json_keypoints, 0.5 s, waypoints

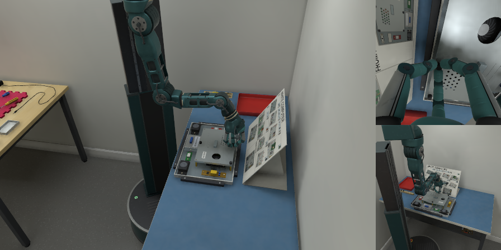R 287 318 77, 0 1 -100, -74 -67 0, 8, tips 0 -11 151, 11 6 151, -11 6 151. Base. Camera 1258 -176 1043, -76 21 -62, 30 95 -5
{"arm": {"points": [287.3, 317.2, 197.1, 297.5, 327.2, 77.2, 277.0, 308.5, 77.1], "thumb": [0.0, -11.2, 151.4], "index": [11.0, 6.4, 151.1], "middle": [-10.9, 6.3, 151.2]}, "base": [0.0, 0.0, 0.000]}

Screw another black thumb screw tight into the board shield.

{"arm": {"points": [287.4, 316.1, 200.1, 294.2, 323.9, 80.2, 279.5, 310.3, 80.1], "thumb": [0.0, -4.3, 148.0], "index": [2.8, 2.3, 147.1], "middle": [-2.1, 1.0, 146.1]}}
